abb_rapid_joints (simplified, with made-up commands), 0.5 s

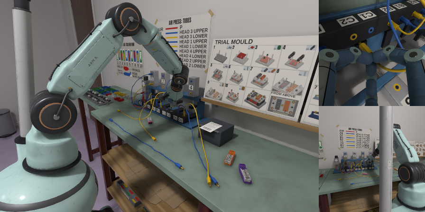R joints 3 29 96 62 44 -108, 578 116 105, 31 59 -75, 40 63 66, 1, tips 0 -7 130, 8 4 132, -8 4 132. Torso joints 202. Base. Camera -111 -610 438, 60 73 -34, 77 -64 -2
MoveAbsJ [3.4,29.0,95.8,61.9,43.8,-108.2], v10, fine, tool0;
g_MoveTo 0.6;
Set_thumb [0.0,-7.1,130.1];
Set_index [7.8,3.5,132.5];
Set_middle [-8.4,3.6,132.3];
Set_torso [202.1];
Set_base [0.0,0.0,0.0];

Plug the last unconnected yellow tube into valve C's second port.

MoveAbsJ [3.4,29.4,96.4,63.9,43.0,-110.3], v20, fine, tool0;
g_MoveTo 0.0;
Set_thumb [0.0,-1.7,126.8];
Set_index [-5.1,-2.5,122.2];
Set_middle [4.3,-2.3,122.0];
